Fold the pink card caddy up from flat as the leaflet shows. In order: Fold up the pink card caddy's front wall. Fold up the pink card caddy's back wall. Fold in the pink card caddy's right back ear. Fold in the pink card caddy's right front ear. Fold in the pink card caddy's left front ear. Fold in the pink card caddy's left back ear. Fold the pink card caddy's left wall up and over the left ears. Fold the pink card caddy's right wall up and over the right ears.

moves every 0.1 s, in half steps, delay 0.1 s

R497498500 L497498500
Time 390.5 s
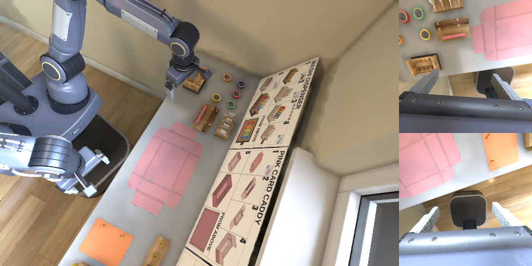C568 R429675285500600500435500424110e353596287 L497671366500600500435500424110e426597398

B504502506
B514508520
B526515537
B535521550
B541524559
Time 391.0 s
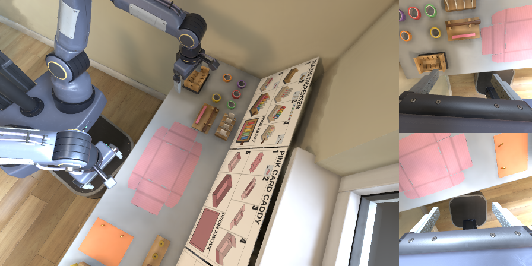C568 R447675292500600500443500418110e372596286 L507671380500600500443500418110e434597404

B542525561
B539523556
B531518544
B518510527
hold
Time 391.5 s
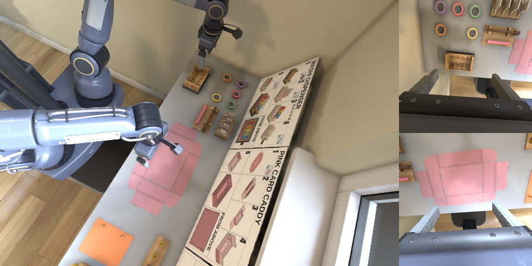C568 R478676309499600500458499409110e402596289 L521671405499600500459500409110e444597416

hold
hold
R503502500
hold
hold
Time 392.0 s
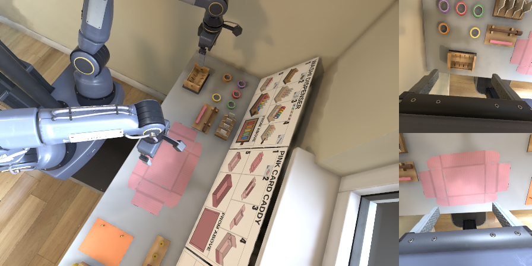C568 R478675310500600500459500409110e405596289 L521671406500600500459500409110e444597417

hold
R489508500500490500460 L488508469496510501460
R482518502500478500460 L479520435492522503460
R476524502500470500460 L473526416489530503460
R470528502501464501500 L470530407486534503500
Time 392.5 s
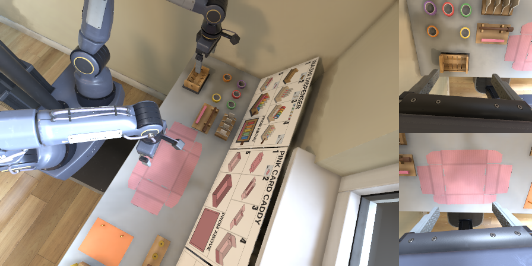C568 R475679310500600500472500404110e404596288 L518675395498600495447494415097e445597416

R468534505501460501500 L465534397483540503460
R469536503501458501460 L464536390482542502460
R466538503501454501460 L462540386480546500470
R465542502501452501460 L462544386476548499500
R465542505501450499460 L464544388474548498500
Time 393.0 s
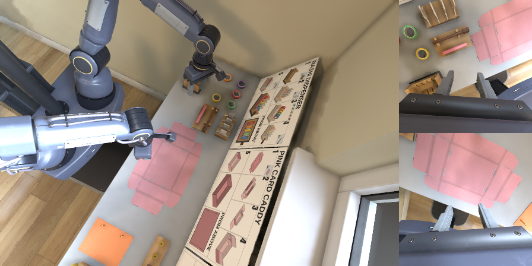C568 R466690311498600500514501401038e402596285 L508686365491597479418481447040e450599413

R466544506503448500462 L464546388474548495500
R469544503501448501500 L465548392473548493500
R469546503501448501500 L465550397472548492500
R470544505503450500500 L470548404472546489500
R472544503503450500500 L471548409473546488500
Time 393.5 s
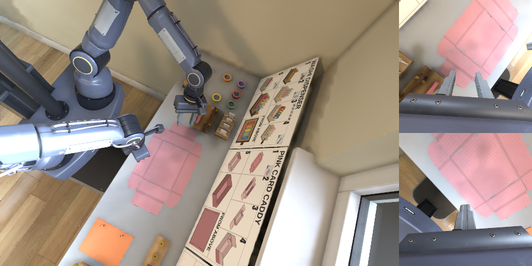C568 R458702312497600501560503420000e404598281 L499700336483591462402479494040e463607407

R475544503501454501500 L474546417473542488500
R477542503501456501500 L477544425473538488500
R479540502501460499500 L479542435474534486500
R482536502501464499500 L482540441477530486500
R483532503501470501500 L483536451481522490500
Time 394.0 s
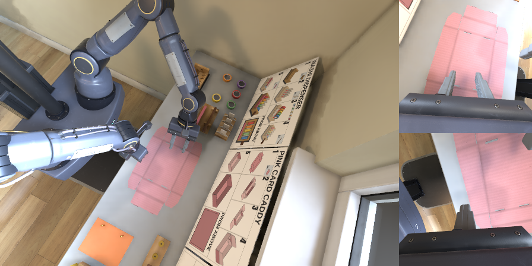C568 R453714313497600502587504450000e409601279 L493712316477583449406494533040e476619403

R487530502501478501500 L486532459486518492500
R489526500501488499500 L489528468491510495500
R490520502 L492522473
R493512502500500500500 L494512486
hold
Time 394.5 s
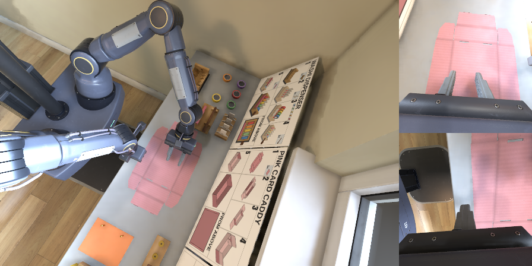C568 R450721313496600502591504460000e412603279 L491719307475580445409500541040e482627399

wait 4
L497498500
hold
hold
R500518500 L499516501
R501538499 L500534503
R503534500 L500536503
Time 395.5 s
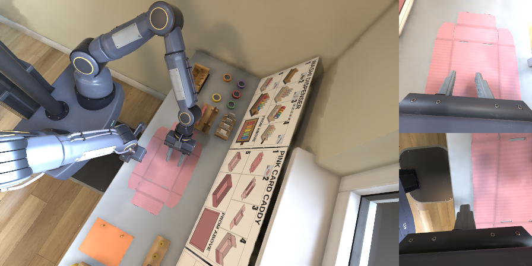C568 R451723313496600502591504460000e416605280 L490722308475580445409500540040e483629399

R504518499 L499528501
R510506496 L497516500
R515504493 L497518500
R513504493
hold
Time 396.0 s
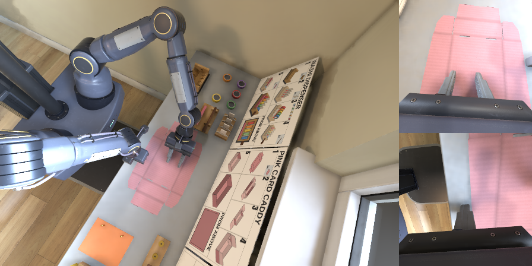C568 R452727313495600502591505460000e419607279 L491725308476579444408500540040e484631399

R504504496
hold
hold
R506498494
R507490496
R507480496
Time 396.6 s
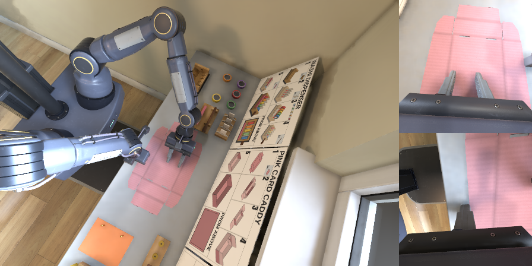C568 R453726312495600502591505460000e418607279 L491725308476579444408500540040e484631399

R510474496
R514470494
R520468491 L496518501
R528466488
R536470485
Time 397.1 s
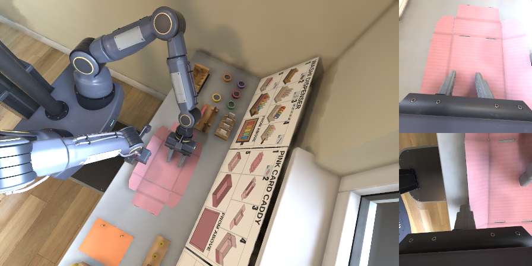C568 R456719311495600502591506460000e414605277 L491725308476579444408500540040e484631399

R543482481
R548494479
R548506479
R541510481
R531514485
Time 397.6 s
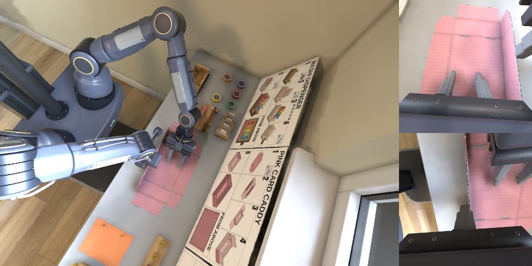C568 R467717306496600502591505460000e418608275 L491725308476579444408500540040e484631399

R524518490
R517518491
R510514496
R503508497
R501506499
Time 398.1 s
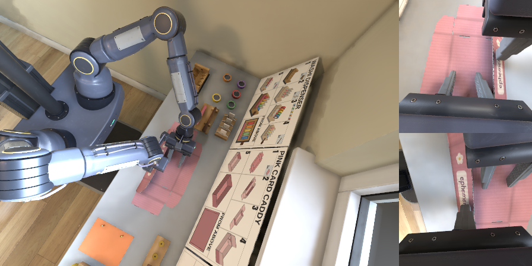C568 R471720304496600502591504460000e421611275 L491725308476579444408500540040e484631399

hold
hold
hold
R483488506500498500500
R466476512
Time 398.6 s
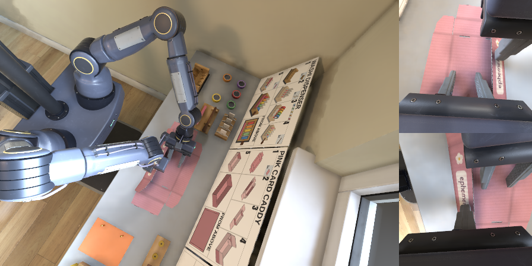C568 R471720305496600502592504460000e420610275 L491725308476579444408500540040e484631399

R451476519
R447478521
R473470510499500496500
R514464494497500492500
R556474476497500494500 L496510501
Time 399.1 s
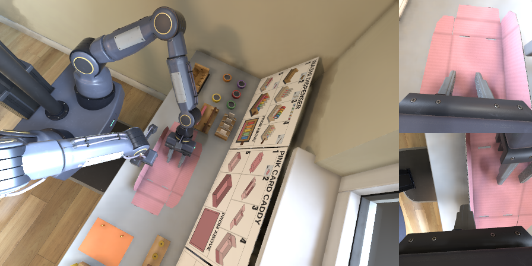C568 R464712307499600501592501460000e412604276 L491725308476579444408500540040e484631399

R588490463 L493500502
R597504457 L482492507
R597508457 L466484515501500499500
R597514457 L451486519
R600522457 L441496524
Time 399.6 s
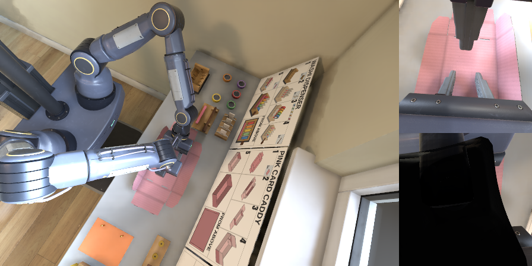C568 R490713296500600500592501461000e425616274 L485723311476580445408500540040e481626401

R595532459497500494500 L458508518
R591540460496500490500 L480516509
R563548472497500492500 L494520503
R535552484 L497518500
R514540494 L497518500
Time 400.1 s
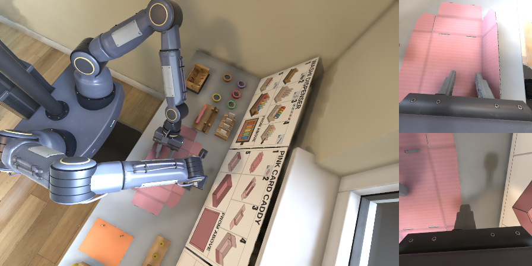C568 R510724288504600498592496461000e438632275 L479725313476580444408501540040e481626402

R500524500
R487510504
R482502507
R482504507
hold
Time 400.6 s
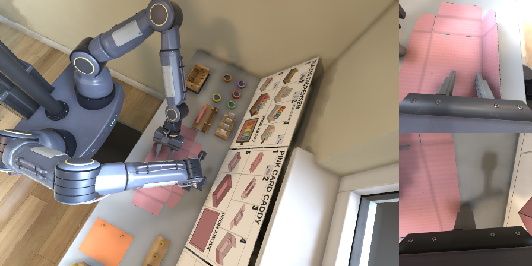C568 R509727288505600498592494460000e438631275 L479725313476579444408500540040e481626403

hold
R490496504
R489490506
R487482504
R486476506
